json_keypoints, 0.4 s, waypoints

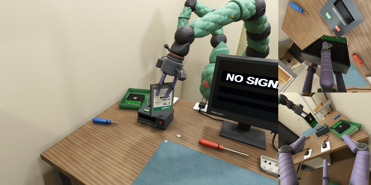R 482 -83 189, 63 75 -19, 76 -64 0, 102. L 706 395 213, 34 0 -94, -82 -49 -29, 39. Camera 951 1029 541, -20 -88 -44, -97 23 -1
{"right": {"points": [406.4, -172.9, 212.4, 435.7, -43.5, 189.5, 528.9, -122.1, 189.1]}, "left": {"points": [664.8, 395.6, 325.4, 681.6, 380.9, 203.9, 729.4, 409.8, 221.1]}}

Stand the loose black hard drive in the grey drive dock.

{"right": {"points": [406.3, -172.8, 212.3, 435.6, -43.4, 189.5, 528.8, -122.1, 189.2]}, "left": {"points": [657.8, 343.3, 323.9, 669.8, 321.7, 203.9, 716.9, 323.9, 218.3]}}
